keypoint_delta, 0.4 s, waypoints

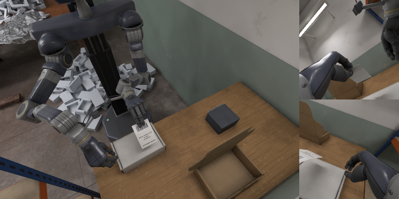R -202 641 203, 35 93 14, 46 -4 -89, 5, tips 15 37 124, 23 57 125, 6 57 125, -10 40 66, -22 39 60. L -86 592 323, 41 50 -77, -23 87 44, 0, tips 15 -41 124, 24 -52 125, 6 -53 124, -10 -43 56, -22 -42 51. Base. Camera 1643, -6 79 61, 100 8 0

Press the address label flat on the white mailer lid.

R500500500497500504502500496t500500500m500500500r500500501l500500500 L461537472500499500500499500t501492498i499506498m500503498r500500500l501500500 B500500500
